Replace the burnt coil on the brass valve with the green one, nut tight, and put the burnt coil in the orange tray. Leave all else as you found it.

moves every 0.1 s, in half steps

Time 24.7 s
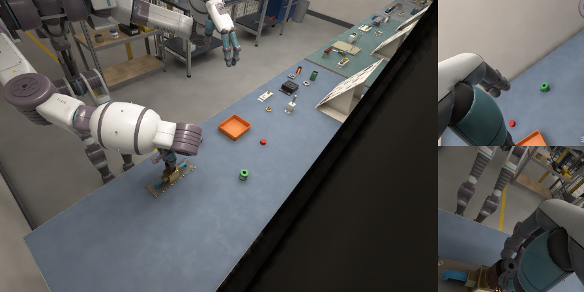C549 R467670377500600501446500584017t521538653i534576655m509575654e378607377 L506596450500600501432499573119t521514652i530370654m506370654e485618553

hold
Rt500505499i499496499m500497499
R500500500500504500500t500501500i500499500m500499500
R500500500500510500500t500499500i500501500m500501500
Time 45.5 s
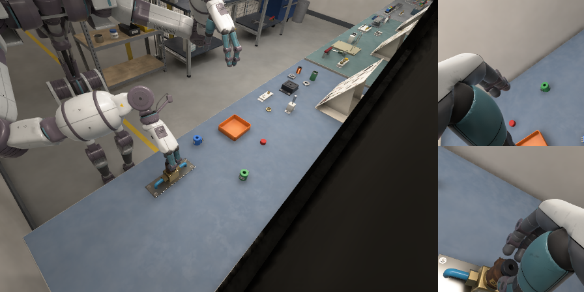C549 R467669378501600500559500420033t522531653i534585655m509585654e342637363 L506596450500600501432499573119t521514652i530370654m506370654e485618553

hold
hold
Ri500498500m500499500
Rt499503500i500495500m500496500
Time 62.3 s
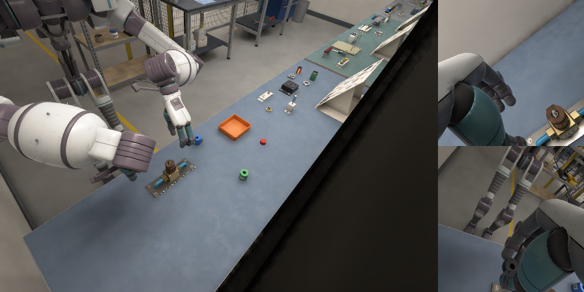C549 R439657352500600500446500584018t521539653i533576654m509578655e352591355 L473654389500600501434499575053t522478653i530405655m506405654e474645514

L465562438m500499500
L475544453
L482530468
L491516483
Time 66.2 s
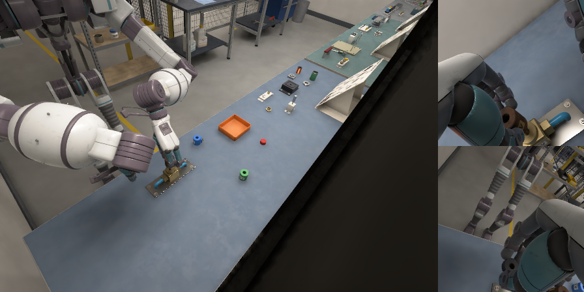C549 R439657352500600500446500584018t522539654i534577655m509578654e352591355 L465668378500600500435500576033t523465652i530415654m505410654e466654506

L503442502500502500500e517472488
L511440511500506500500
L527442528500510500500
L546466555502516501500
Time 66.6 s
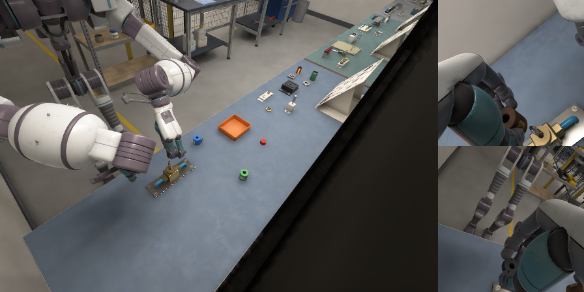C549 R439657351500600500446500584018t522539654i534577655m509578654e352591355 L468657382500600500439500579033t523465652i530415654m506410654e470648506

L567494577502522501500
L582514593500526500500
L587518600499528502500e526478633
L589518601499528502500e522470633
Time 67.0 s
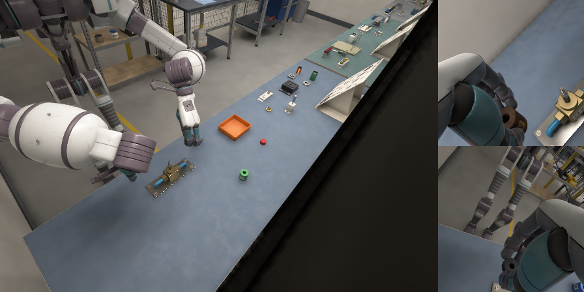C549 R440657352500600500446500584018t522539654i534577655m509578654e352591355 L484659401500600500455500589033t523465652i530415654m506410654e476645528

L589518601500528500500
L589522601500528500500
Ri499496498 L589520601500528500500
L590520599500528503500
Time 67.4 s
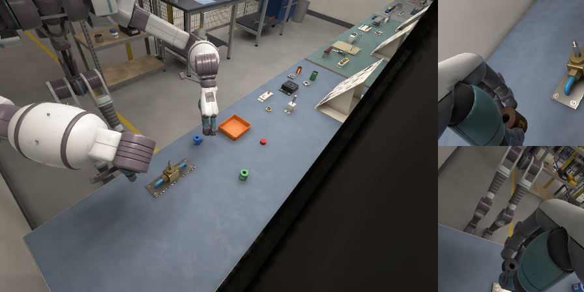C549 R439657352500600500446500584018t522539654i534576654m509578654e352591355 L502663421501600500474500596033t523465652i530415654m506410654e478638553

L589520601502528501500
L589522601500526500500
L587524600500526500500
L585532596502528501500t498489498
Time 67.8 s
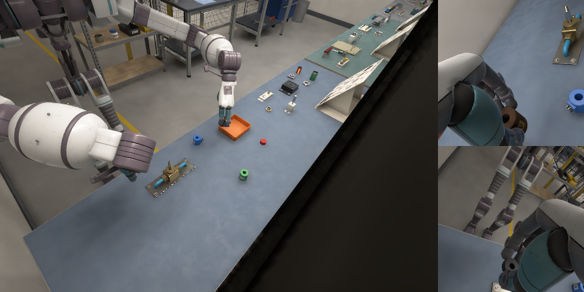C549 R439657352500600500446500584018t522539654i534576654m509578654e352591355 L520668442500600500493500600033t523465652i530415654m506410654e477631569

L581540592502528501500
L570548579500522500500
L557550564500516500500
L540540546
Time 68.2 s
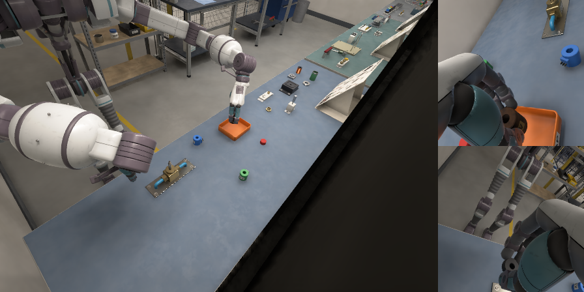C549 R439657352500600500446500584018t522539654i534576654m509578654e352591355 L533677458499600499508501600033t522466653i530415654m506410655e475630575

L527528531503504500500
L513514515
hold
hold
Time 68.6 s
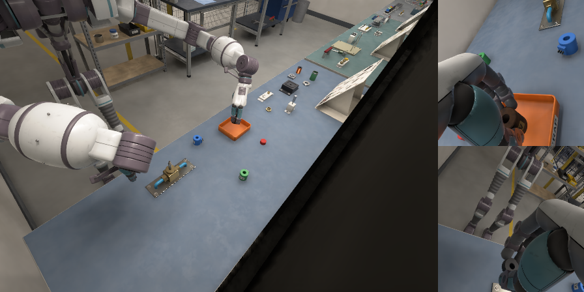C549 R439657352500600500446500584018t522539654i534576654m509578654e352591355 L535680461499600500509500600033t522466653i530415654m506410655e474630575

hold
L500514500
L499530502
L499544502
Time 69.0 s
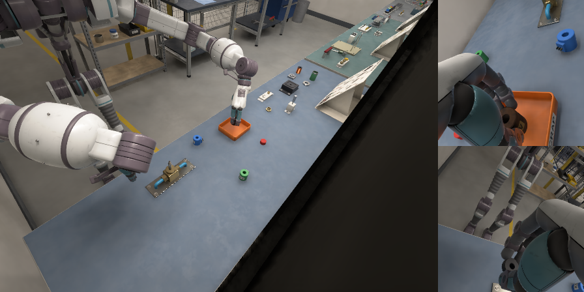C549 R439657352500600500446500584018t522539654i534576654m509578654e352591355 L535684461499600500509500600033t522466653i530415654m506410655e474631575

L502546501e494510501
L500540500
L500530500
L498520499
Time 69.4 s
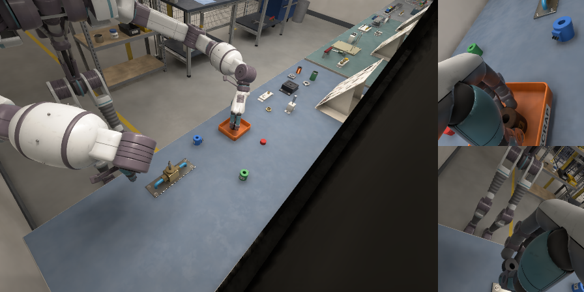C549 R439657352500600500446500584018t522539654i534576654m509578654e352591355 L535692461499600500509500600033t522466653i530415654m506410655e473634574

L500514500
L500508500
hold
Lt498488497i499502500
hold
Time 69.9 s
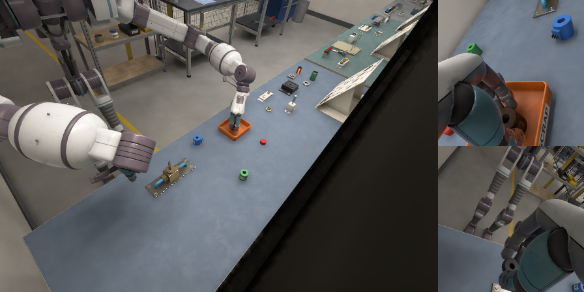C549 R439657352500600500446500584018t522539654i534576654m509578654e352591355 L535692461500600500509500600033t522466653i530415654m506410654e473634574

L501500498500500500500
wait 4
L500500500
hold
hold
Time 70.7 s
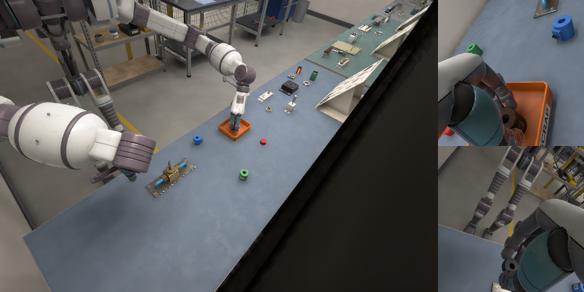C549 R439657352500600500446500584018t522539654i534576654m509578654e352591355 L535692460500600500509500600033t521466653i530415654m506410655e473634574

hold
Lt499491498i500502500m501507499
L499504502t500497499i500501500m500502499
L500508503t500501500i500499500m500500499
Lm500499500
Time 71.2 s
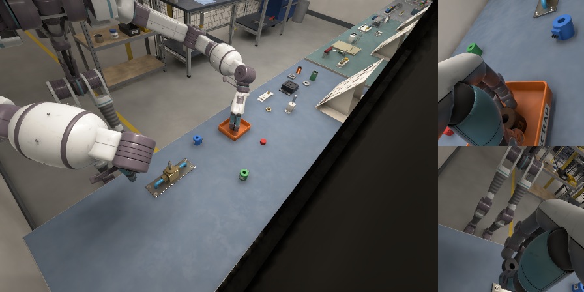C549 R439657352500600500446500584018t522539654i534576654m509578654e352591355 L535693461500600499509501600035t521467653i530414654m505408654e473634574

Lt500501500i500499500
Lt500501500i500498500m500499500
Lt500503500i500496500m500497500
Lt500504500i500495500m500496500
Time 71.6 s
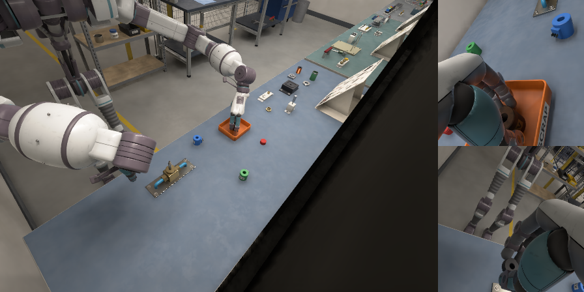C549 R439657352500600500446500584018t522539654i534576654m509578654e352591355 L535693461500600500509500600040t521469653i530411654m505406655e473634574

Lt500503500i500497500m500497500
Lt500505500m501500500
Lm500502500
Lm500503500
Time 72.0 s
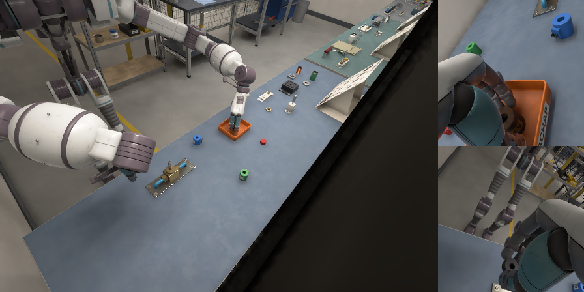C549 R439657352500600500446500584018t522539654i534576654m509578654e352591355 L535693461500600500509500600046t521474653i530409654m506405655e473634574

Lt500502500m500503500
L500498500m500503500
L500494500
L500482500
L500468500
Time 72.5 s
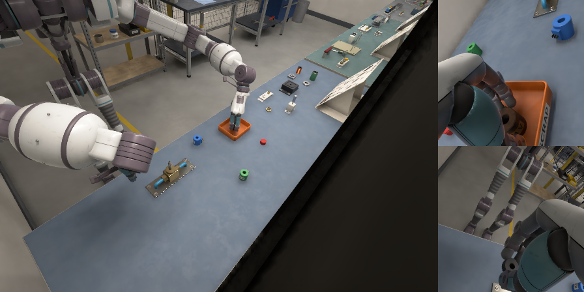C549 R439657352500600500446500584018t522539654i534576654m509578654e352591355 L535692461500600500509500600046t521475653i530409654m506408655e473634574

L500446497500498500500
L501432486
L506438449500492500500
L513460411502488501500
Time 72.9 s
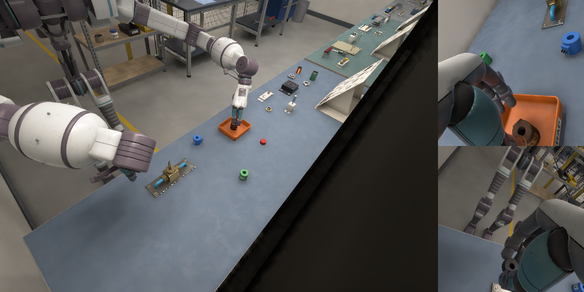C549 R439656352500600500446500584018t522539654i534576654m509578654e352591355 L536680457500600499506500600046t521475653i530409654m506409655e475631572

L516486384502486501500
L520498375500486500500
L519506373498486499500
L519506376500486497500
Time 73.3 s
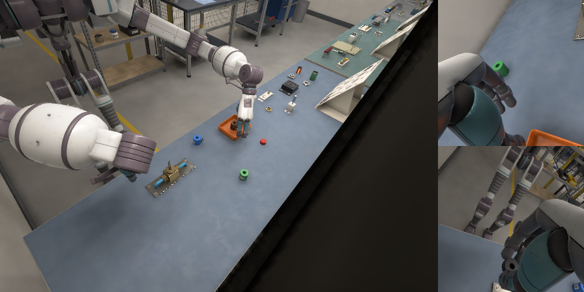C549 R439657351500600500446500584018t522539654i534576654m509578654e352591355 L540678432499600500497500600046t521475653i530409654m506409655e479636549

L516506377500484497500e508502385
L516506377500484497500
L519506376500486497500
L517508379500486497500
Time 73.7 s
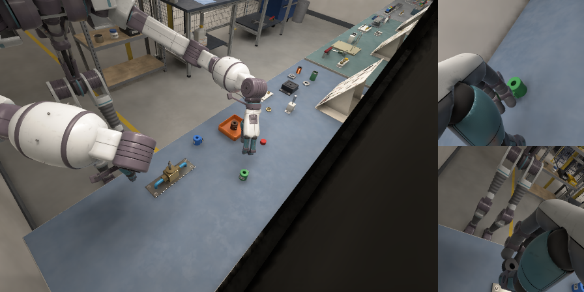C549 R439657352500600500446500584018t522539654i534576654m509578654e352591355 L545679408499600500486499599046t521475653i530409654m506409655e480636524

L514508393500486497500
L513504411500488497500
Rt499509497 L510504434498492496500
L506502456498494496500
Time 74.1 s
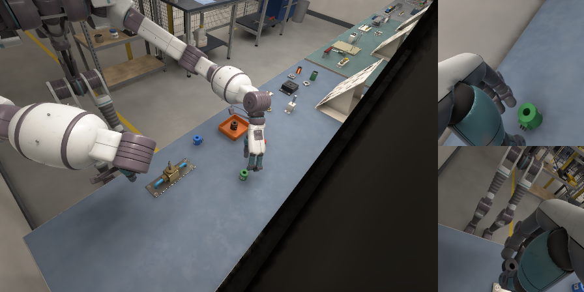C549 R439657351500600500446500584018t522539654i534576654m509578654e352591355 L548680388499600501478499598046t521475653i530409654m506409655e478632504

L504504478
hold
hold
hold
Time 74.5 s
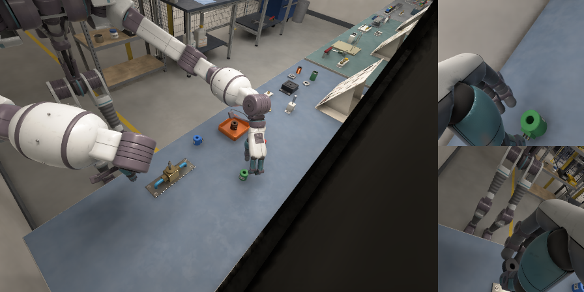C549 R439657352500600500446500584018t521539653i534576654m509578654e352591355 L548681386500600500477500597046t521475653i530409654m506409655e478632501

L492506494500484500500t500503500i500497500m500497500
L484512488500464500500
L478520486500452500500
Rt501509498 L481524488500450500500
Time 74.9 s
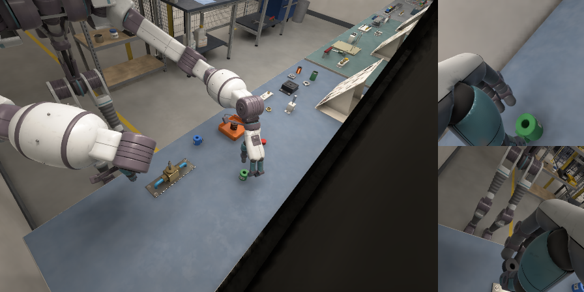C549 R439657352500600500446500584018t521539653i534576654m509578654e352591355 L546683384500600500457499590051t521478653i530406654m506406655e477635503

L486530492498462499500
L491538496498476499500e492518504
L498538499500488500500e496510502
L501530498
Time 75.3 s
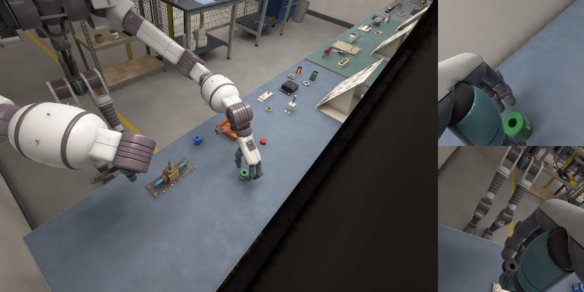C549 R439657352500600500446500584018t521539653i534576654m509578654e352591355 L544690383500600500440500580052t521478653i530406654m506406655e475639504

L500524500
L497520500
L500512500
L500506500
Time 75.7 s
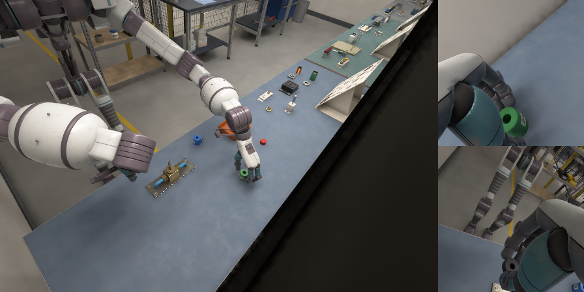C549 R439657352500600500446500584018t521539653i534576654m509578654e352591355 L544694383500600500439500580052t521478653i530406654m506406655e474641504

hold
hold
Lt500498500i500501500m500502500
Lt500495500i500504500m500505500
Lm500505500
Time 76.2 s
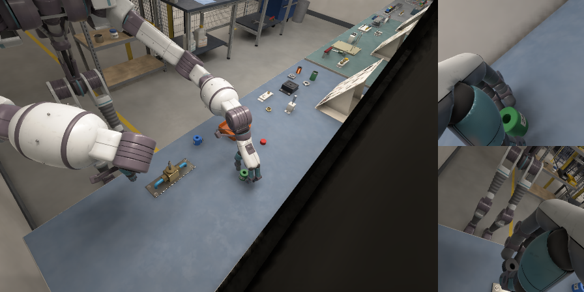C549 R439657352500600500446500584018t521539653i534576654m509578654e352591355 L544694383500600500440500580048t521476653i530407654m506408655e474641504

Lt500496500i500504500m500505500
Lt500496500i500504500m500505500
Rt502509498 Li500504500m500505500
Lt500497500i500504500m500505500
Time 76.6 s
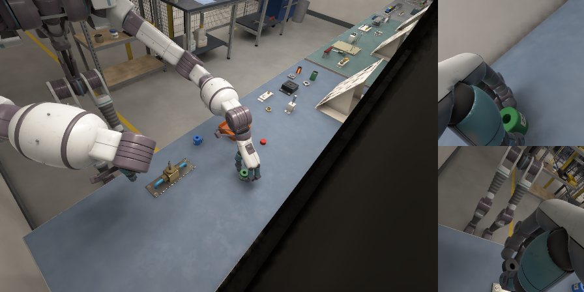C549 R439657352500600500446500584018t522539653i534576654m509578654e352591355 L544694383500600500440500580037t521471653i530413654m506415655e474641504

Lt500497500i500504500m500505500
Lt500496500i500504500m500506500
Lt500500501i500504500m500500499
Lt500498500i499500500m500502499
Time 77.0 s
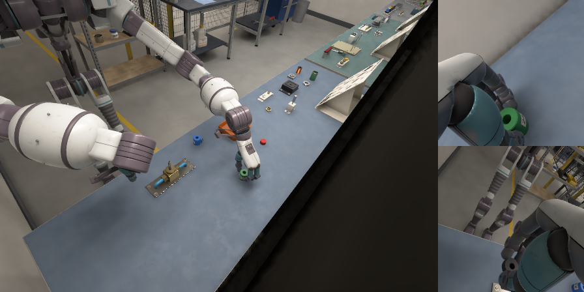C549 R439657352500600500446500584018t522539653i534576654m509578654e352591355 L544694382500600500440500580032t521470654i530416654m506418655e474641504

Lt501492498i500503499m500503498
Lt501487497i500506499m500505499
Lt501491498i500505499
L500498500t500491498i500506499m501505499
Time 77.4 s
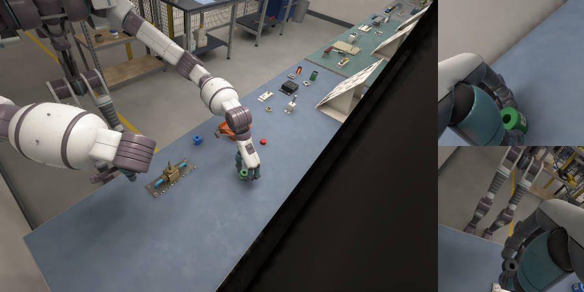C549 R439657352500600500446500584018t522539653i534576654m509578654e352591355 L544694383500600500440500580030t522468653i530417654m505418655e474641504

L496486499
L490468500500502500500
L486444499500506500500t500490498
L477426500500514500500
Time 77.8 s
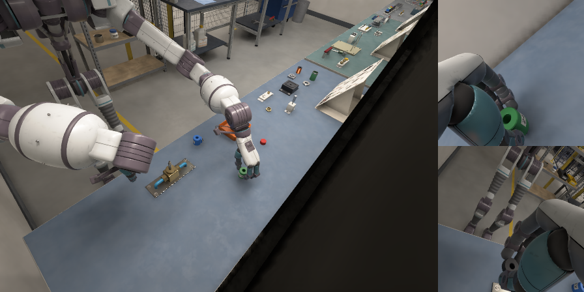C549 R439657351500600500446500584018t522539653i534576654m509578654e352591355 L542688382500600500441500581030t522468653i530417654m506418655e475639505

L463414499500530500500t500488497i499506498m500505498
L447414500500548500500t501487497i499507498m500506498
L426428498502556501500t501486497i500508498
L411444497502558501500
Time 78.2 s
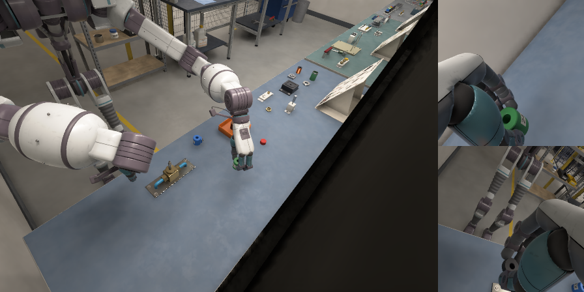C549 R439657352500600500446500584018t522539653i534576654m509578654e352591355 L532671382501600500467500594030t522468653i530417654m506419655e478635509

L400462496500558503500
L394470497500558503500
L391476497500558503500e501496496
L392474496500558503500
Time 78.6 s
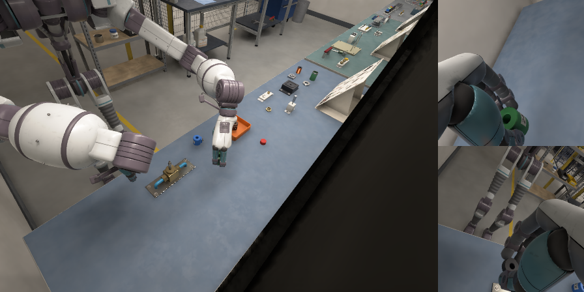C549 R439657352500600500446500584018t522539653i534576654m509578654e352591355 L510665381501600500507500600029t522468653i530417654m506419655e479635510

L392474496500558503500
L390480496503558502500
L392486496503558502500
L396490494502554501500
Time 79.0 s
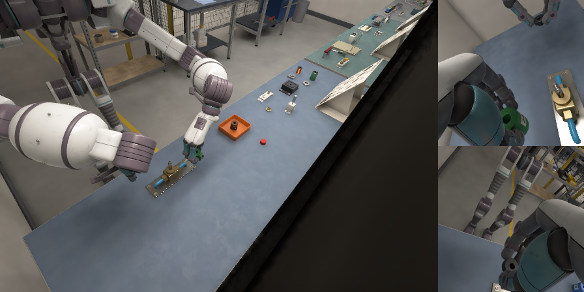C549 R439657352500600500446500584018t522539653i534576654m509578654e352591355 L488660380501600500546500589029t522468653i530417654m506419655e478635506

L408500495500548503500
L418504495500542503500
L436506499503532502500
L447506497502520501500
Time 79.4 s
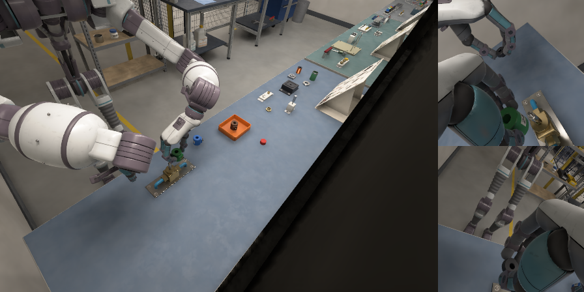C549 R439657352500600500446500584018t522539653i534576654m509578654e352591355 L472661379501600500570500571029t522468653i530417654m506419655e475637501

L460506500502510501500
Rt500509498i499497500 L470504500
L483502499
hold
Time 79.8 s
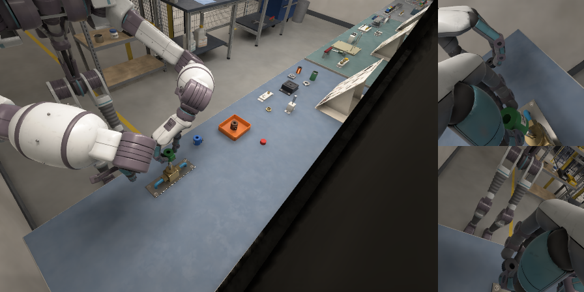C549 R439657352500600500446500584018t522539653i534577655m509578654e352591355 L465661379500600500573499568029t522468653i530417654m506419655e474638500

hold
hold
L503508502
L505516504
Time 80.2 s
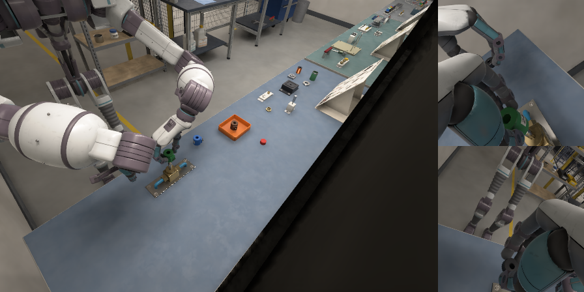C549 R439657352500600500446500584018t522539653i533577655m509578654e352591355 L466663379500600500573500568029t522468653i530417654m506419655e474638500

L503522502
L502520501
L500522500
L500524500
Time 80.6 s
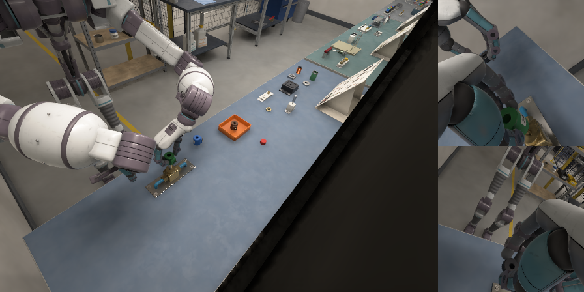C549 R439657352500600500446500584018t522539653i533577655m509578654e352591355 L466667380500600500573500568029t522468653i530417654m506419655e473640501

L499530502
L499534502e498510509
L500544500e497512508
L503548500
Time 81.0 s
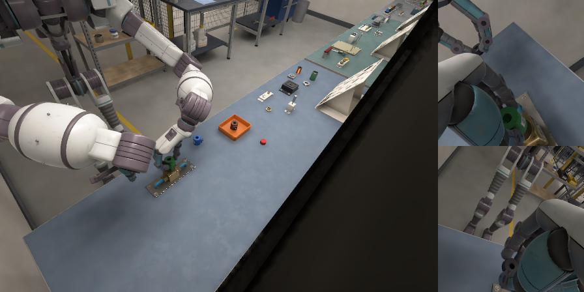C549 R439657352500600500446500584018t522539653i533577655m509578654e352592355 L465675379500600500573500568029t521467653i531417654m505418655e473642501

L503530500
L502520504
hold
Rt499509498 L500504503
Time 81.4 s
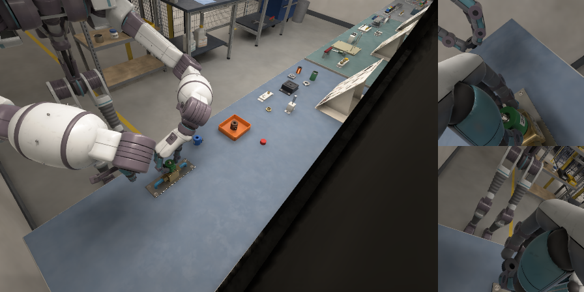C549 R439657351500600500446500584018t522539653i533577655m509578654e352591355 L466678379500600500573500568029t520467653i531417654m505417655e472644502

hold
hold
L500498500
hold
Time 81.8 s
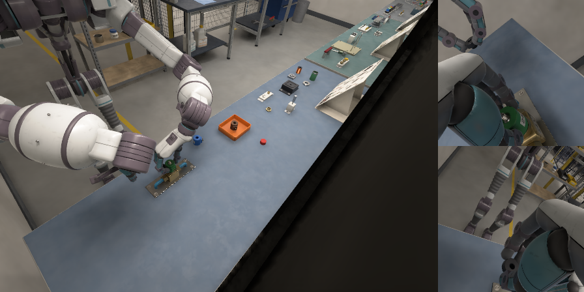C549 R439657352500600500446500584018t521539654i533577655m509578654e352591355 L466678379500600500573500568029t521467653i531417654m505417655e472644502

hold
hold
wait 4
Lt503488497i499508498
Lt501494499i499504499m500504499
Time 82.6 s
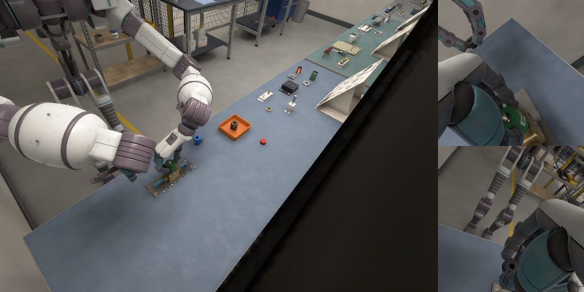C549 R439657351500600500446500584018t521539654i533577655m509578654e352591355 L466678379500600500573500568029t521467653i531417654m505418655e472644502

L500500503t499500500i501500500m500499500
Lt499501500i501500500
L500500503t500501500i500499500
L500500503t501501500m500500499
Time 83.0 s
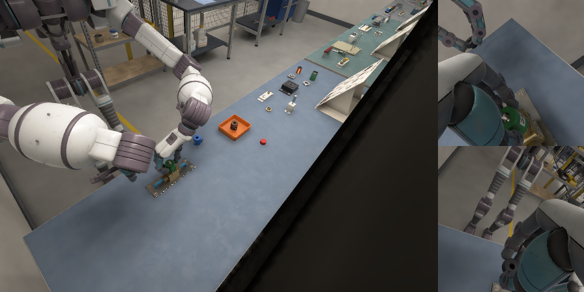C549 R439657352500600500446500584018t521539654i533577655m509578654e352591355 L466678379500600500573500568033t520468653i531415655m505415656e472644502

Lt501502500i500499500m500499500
Lt500505500i500495500m500495499
Lt500508500i499490500m501490499
Lt501508500m501489499
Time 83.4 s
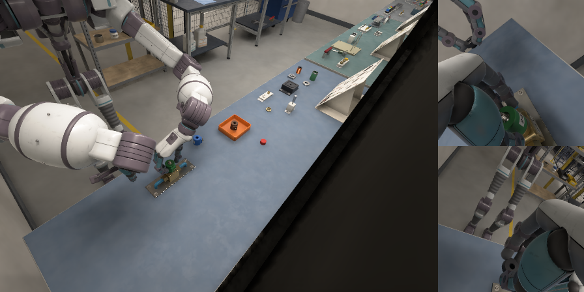C549 R439657352500600500446500584018t521539654i533577655m509578654e352591355 L466678380500600500573500568043t520473653i531409655m505410655e472644502

Li499496500m500495500
hold
Lt500501500i500501500m500502500
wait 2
L500498500
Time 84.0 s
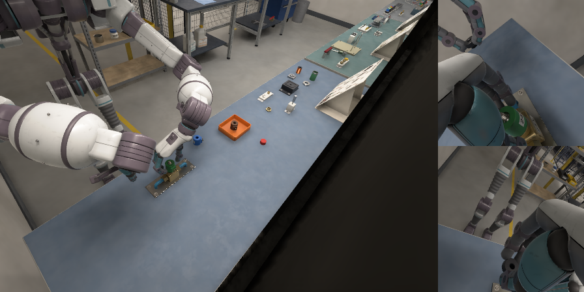C549 R439657352500600500446500584018t521539654i533577655m509578654e352591355 L466678380500600500573500568052t521478653i530406655m506406655e472644502

hold
L500488500
L500478500
L500458500
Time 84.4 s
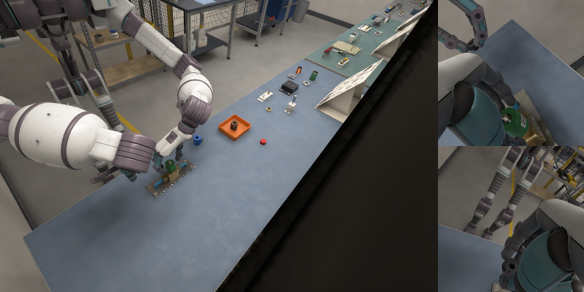C549 R439657352500600500446500584018t521539654i533577655m509578654e352591355 L466676380500600500573500568052t521478653i530406655m506406655e472643502

L500440500
R505500506 L516430515
R516500515 L539436535
R532502530 L563460559
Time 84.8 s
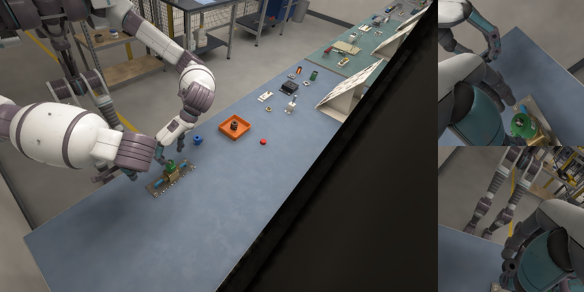C549 R440657353500600500446500584018t521539654i533577655m509578654e353592356 L469663383501600500573499568052t521478653i530406655m506406655e475638503

R547500544t501509498i499496499m500496499 L581480572
R563500556e553500533 L589496578
R573500563e566498543 L587500577
R573500566e568500547 L578502570
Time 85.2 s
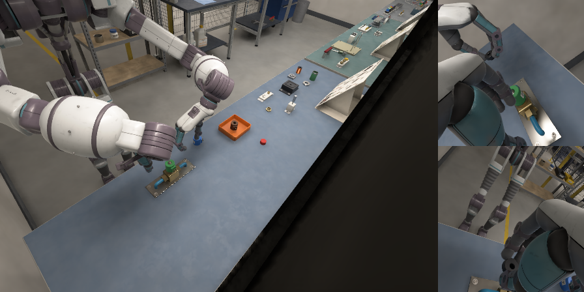C549 R452657363499600500446499584018t522539654i533577655m509579655e364592362 L486661398500600500573500568052t521478653i530406655m506406655e479636516

R567502561e562502547 L566502558
R557508551e554506544 L550500543
R545516540e544510538 L534498531
R529526528e529514528 L519500517
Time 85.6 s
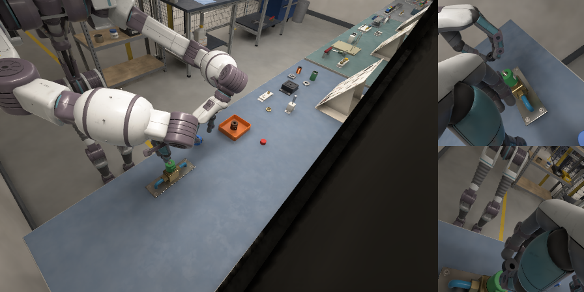C549 R464659375499600500446499584018t522539654i533577655m509579655e376594372 L497661408500600500573500568052t521478653i530406655m506406655e481634523

R516532515e517516518
R506528505
R502522501 L498500499
R500514500
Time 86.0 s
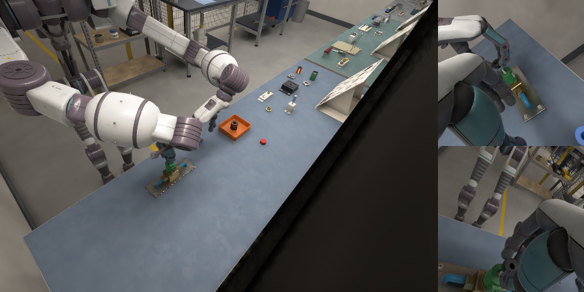C549 R466664377499600500446500584018t522539654i533577655m509579655e379597375 L498661409500600500573500568052t521478653i530406655m506406655e481634523

hold
hold
hold
hold
R498504499 L500500500
